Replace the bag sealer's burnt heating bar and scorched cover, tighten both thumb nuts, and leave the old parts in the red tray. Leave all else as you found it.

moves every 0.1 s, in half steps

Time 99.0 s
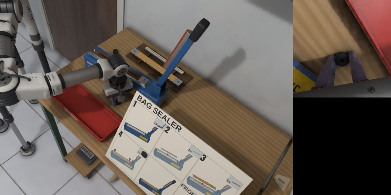C554 R496729409500600500410500457033e413663373

hold
R500498500
hold
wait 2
R500490500
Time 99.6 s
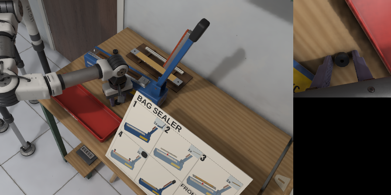C554 R496729409500600500410500457037e413663373

R500478500
R495456503500498500500
R488436511500494500517
R474422527500488500500
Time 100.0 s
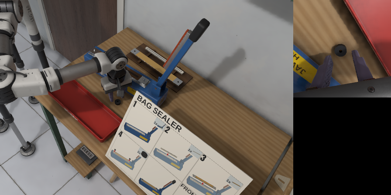C554 R494719410501600500411500455037e412659372

R461418547500480500500
R453424572501472502500
R454434593501466502500
R459450612501464502500
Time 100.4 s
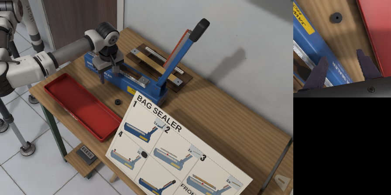C554 R485705425500600500422500438054e411651372

R465464621500464500500
R470478622501464502500
R475484612501466502500
R481490587502476501500
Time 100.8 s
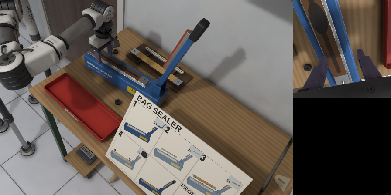C554 R479700448500600499439499421054e423647376

R488494557502484499500
R492498527
R498498509
hold
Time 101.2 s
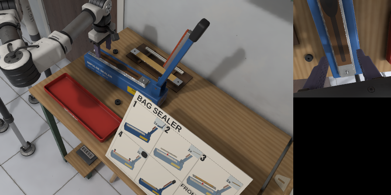C554 R478699454500600500442500418054e427646378

hold
hold
R507502496
R516504490
R529506478
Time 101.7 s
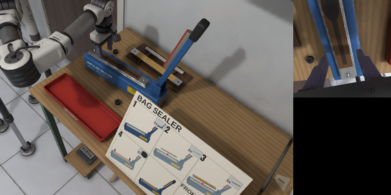C554 R480700452500600500442500418054e428646378

R541508469
R550510462
R554512463
R549516467
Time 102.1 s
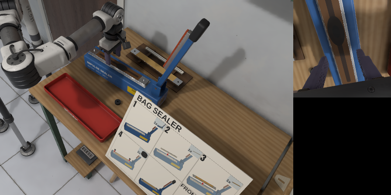C554 R490702445500600500442500418054e428648379

R540518471
R524522481
R512524491e502520499
R504522499
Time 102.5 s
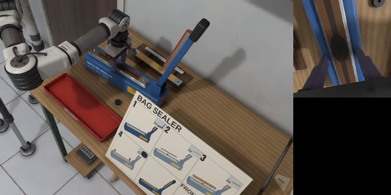C554 R495707442500600500442500418054e429651379

R500516500
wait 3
R500500500500500500460
R500500500500500500460
R500500500500500500460
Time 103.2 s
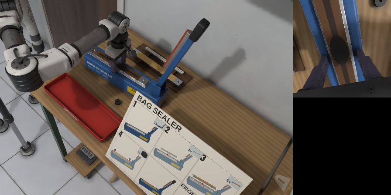C554 R494708442500600500442500418054e429652379

hold
hold
R500500500500500500460
R500500500500500500490
R500500500500500500490
R500500500500500500490
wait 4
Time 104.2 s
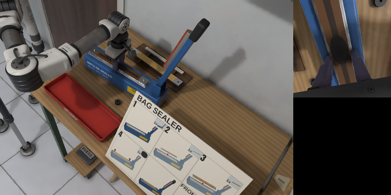C554 R494708442500600500442500418033e429652379

R500490500
R500476500
R497458497
R494448491500502500500
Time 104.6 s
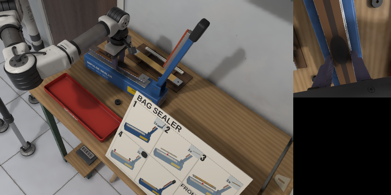C554 R494702442500600500442500418033e429650379

R476464473
R460490448500504500500
R439524425500506500500
R429544411500508500500
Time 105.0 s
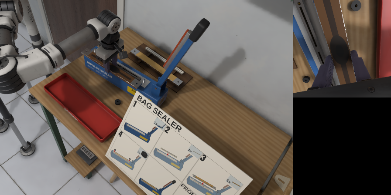C554 R485702430500600500439500420033e418649374

R422554407501508502500
R422554405501506502500
R424554408498506501500
R430550415498506501500
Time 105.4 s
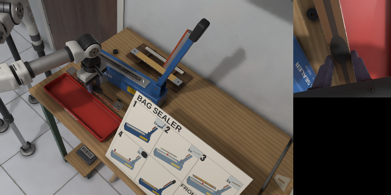C554 R470713412500600500436500423033e392656369

R446536435500506500500
R464524458
R482512480e474510503
Re494510502
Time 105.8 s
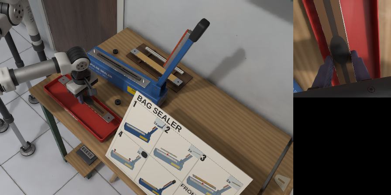C554 R463718404500600501434501425033e379659370

hold
hold
hold
R500504500500502500500
R500510500
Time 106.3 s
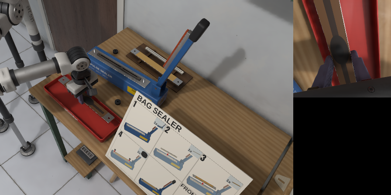C554 R464718404500600500434500425033e379659370

R499522502
R499530502
R498536501
R500534500
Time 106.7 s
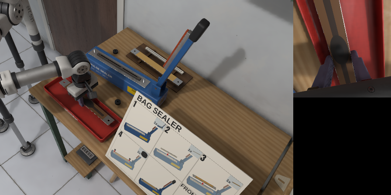C554 R463724404500600500434500425033e379662370

R500528500
R500522500
R500514500
R500508500
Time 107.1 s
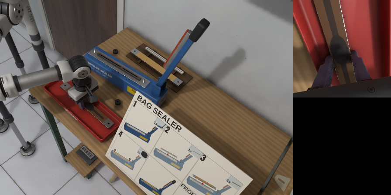C554 R463728404500600500434500425033e379664370

hold
hold
R500506500500500500510
hold
hold
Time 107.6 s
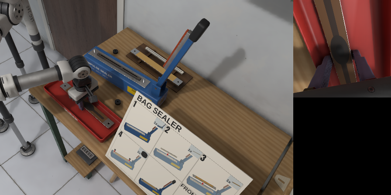C554 R463728404500600500434500425043e379664370

hold
hold
R500504500500500500500
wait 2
R500494500
